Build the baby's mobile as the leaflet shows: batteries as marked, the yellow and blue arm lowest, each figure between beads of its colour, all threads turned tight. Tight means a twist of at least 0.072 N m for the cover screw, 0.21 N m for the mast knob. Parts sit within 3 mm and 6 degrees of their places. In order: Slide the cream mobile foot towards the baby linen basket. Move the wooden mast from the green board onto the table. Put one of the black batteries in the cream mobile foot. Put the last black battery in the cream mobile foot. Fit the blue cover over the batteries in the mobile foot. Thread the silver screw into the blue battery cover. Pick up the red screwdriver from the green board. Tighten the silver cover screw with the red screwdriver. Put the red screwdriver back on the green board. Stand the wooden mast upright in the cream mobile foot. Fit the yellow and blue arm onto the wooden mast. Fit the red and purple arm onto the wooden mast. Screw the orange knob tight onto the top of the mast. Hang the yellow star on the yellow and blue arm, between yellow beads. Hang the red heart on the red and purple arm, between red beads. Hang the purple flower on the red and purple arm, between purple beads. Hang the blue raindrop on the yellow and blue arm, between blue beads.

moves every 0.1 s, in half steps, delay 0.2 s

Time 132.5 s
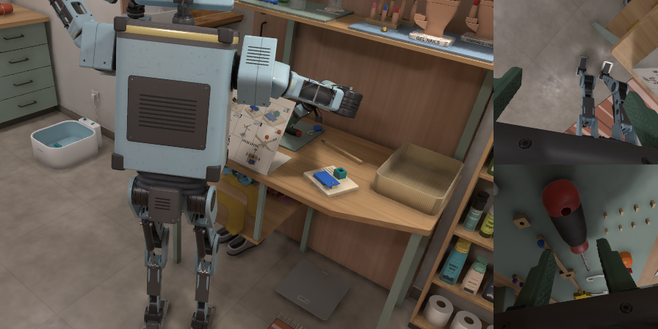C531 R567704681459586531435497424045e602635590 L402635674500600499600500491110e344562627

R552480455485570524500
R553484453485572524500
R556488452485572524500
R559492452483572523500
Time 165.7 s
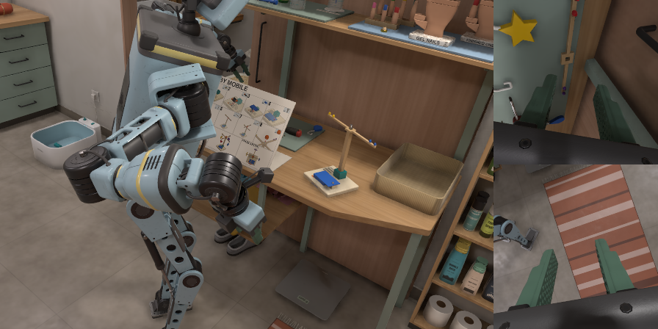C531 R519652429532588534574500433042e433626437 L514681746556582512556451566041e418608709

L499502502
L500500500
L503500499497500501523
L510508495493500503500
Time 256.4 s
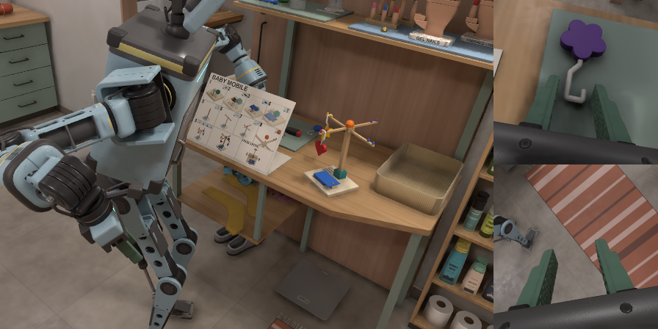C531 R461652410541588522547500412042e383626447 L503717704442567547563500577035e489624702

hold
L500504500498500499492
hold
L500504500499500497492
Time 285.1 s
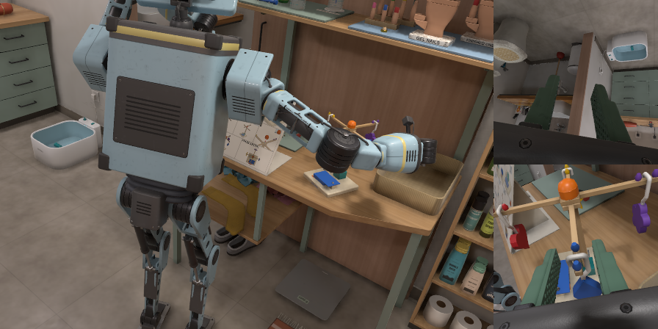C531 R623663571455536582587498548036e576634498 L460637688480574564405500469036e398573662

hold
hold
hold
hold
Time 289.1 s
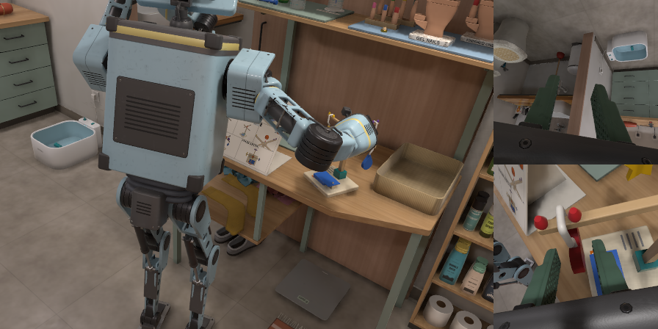C531 R585676580465567565588500547035e559625483 L460637688480574564405500469036e398573662

hold
R500500500500500500497
hold
R500500500500500500497
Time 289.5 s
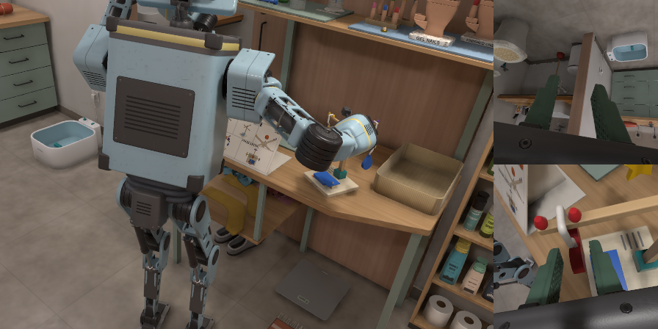C531 R585676580465567565588500547027e559625483 L460637688480574564405500469036e398573662

hold
R500500500500500500497
hold
R500500500500500500497
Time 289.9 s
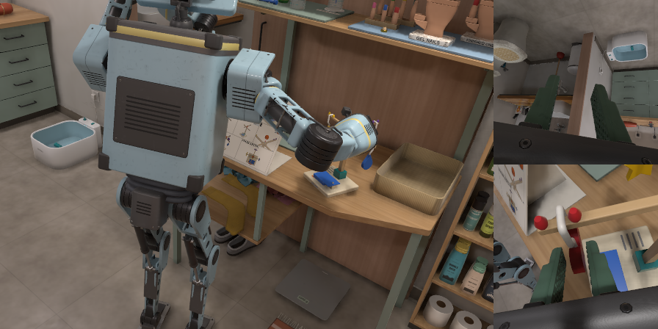C531 R585676580465567565588500547021e559625483 L460637688480574564405500469036e398573662

hold
R500500500500500500497
hold
R500500500500500500497
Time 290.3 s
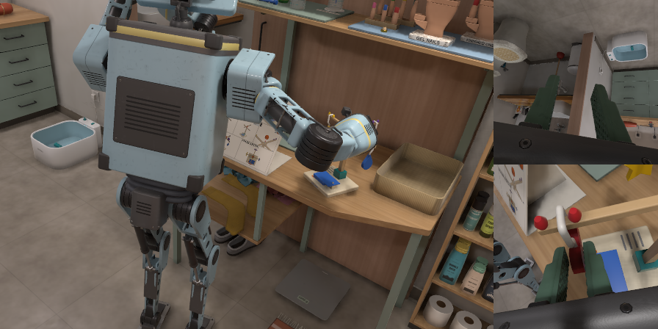C531 R585676580465567565588500547015e559625483 L460637688480574564405500469036e398573662

hold
R500500500500500500497
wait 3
R500498500
hold
R498500499
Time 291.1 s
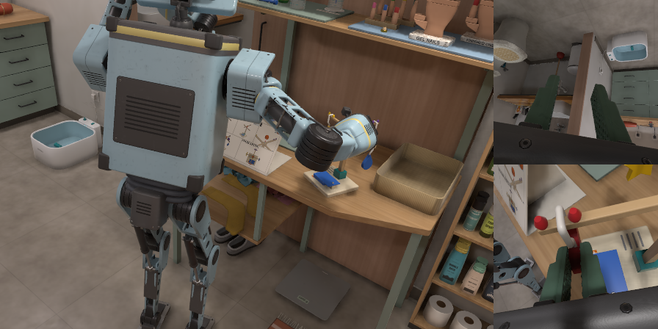C531 R585676580465567565588500547012e559625483 L460637688480574564405500469036e398573662

Re495508497
R498500499
R498500499
R498502499
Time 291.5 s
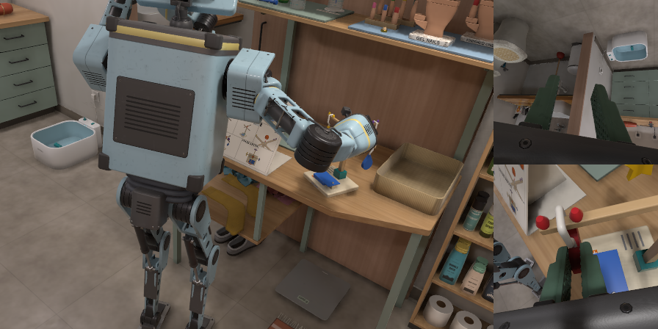C531 R585675580465567565588500547012e559625483 L460637688480574564405500469036e398573662

hold
R500500500500500500524
hold
hold
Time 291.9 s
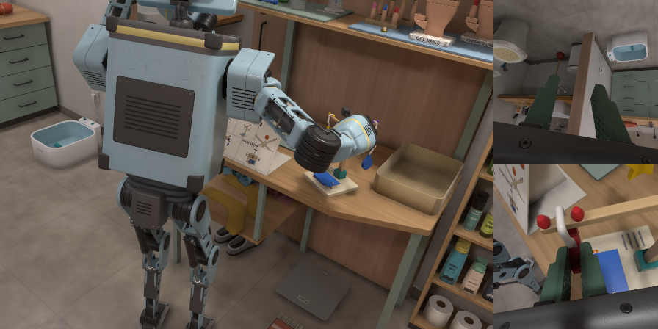C531 R584676580465567565588500547012e559626483 L460637688480574564405500469036e398573662

hold
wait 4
R503494495
R507488488
R511478479
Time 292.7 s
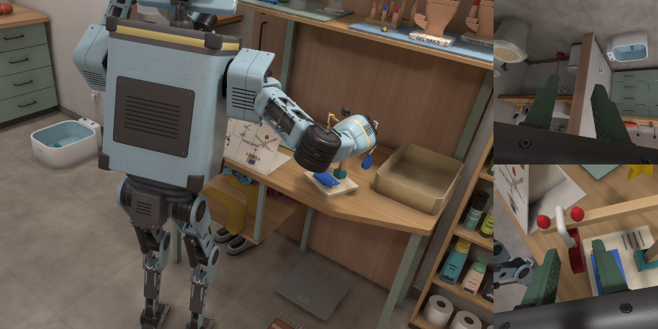C531 R585676580465567565588500547036e559626483 L460637688480574564405500469036e398573662

R516470470
R518466460502502501500
R520464449503502502500
R522460438508500503500e470506488
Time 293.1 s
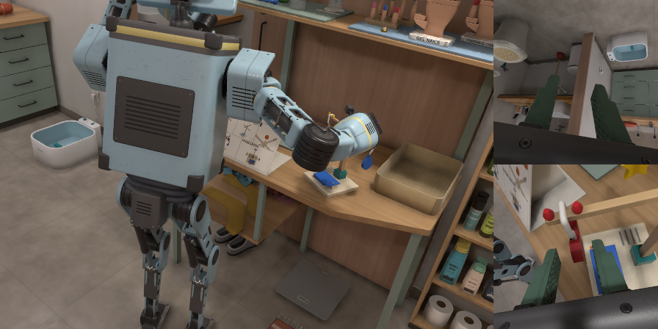C531 R587671576465567565588500547036e557624482 L460637688480574564405500469036e398573662

R525460431510498504524e475480487
R524462428510498506500e488418490
R522464431508500505500e498382499
R518474450507500504500e501408506
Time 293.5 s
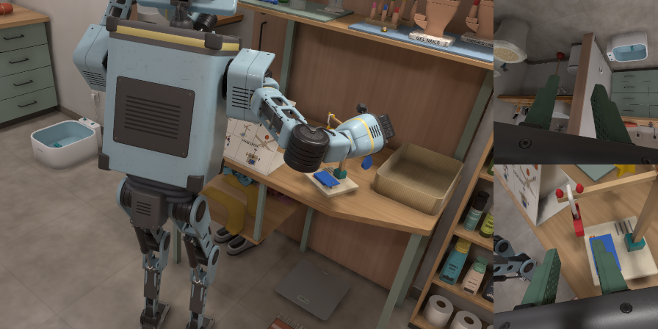C531 R592663563464563568588500547038e551622479 L460638688480574564405500469036e398573662

R511482467e503448507
R506492483502500501500e502478504
Re499494502
R500500500
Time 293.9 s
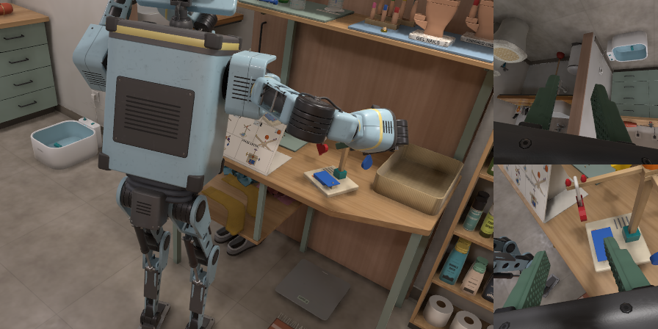C531 R596657552462558572588500547060e551603479 L460637688480574564405500469036e398573662

hold
hold
hold
hold
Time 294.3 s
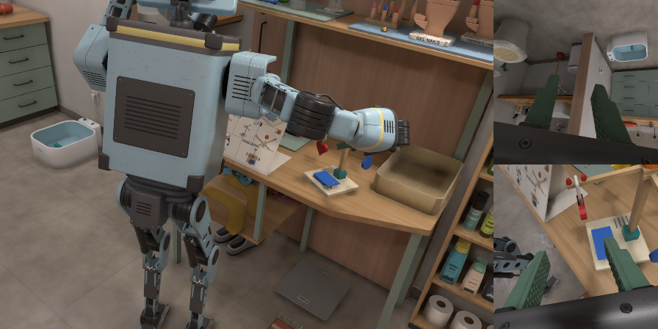C531 R596657551462558572588500547060e550602479 L460637688480574564405500469036e398573662

hold
hold
hold
hold
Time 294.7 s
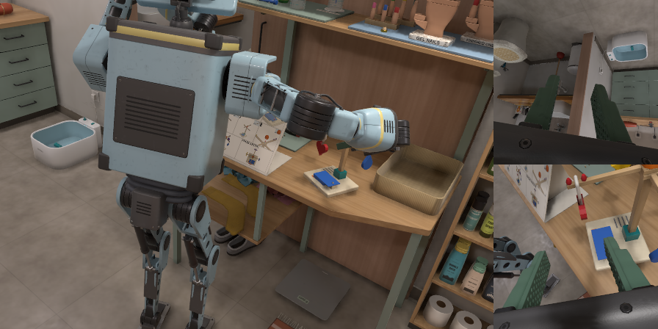C531 R596657551462558572588500547060e550602479 L460637688480574564405500469036e398573662

hold
hold
hold
hold
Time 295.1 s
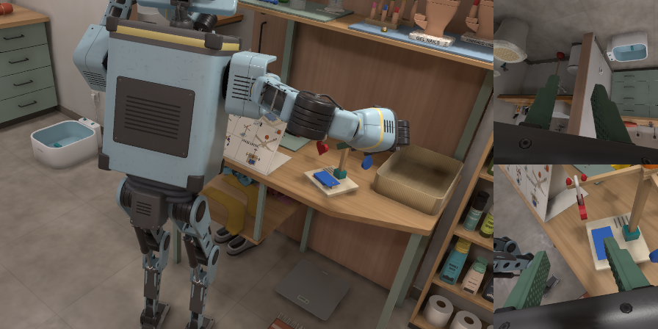C531 R596657551462558572588500547060e550602479 L460637688480574564405500469036e398573662

done
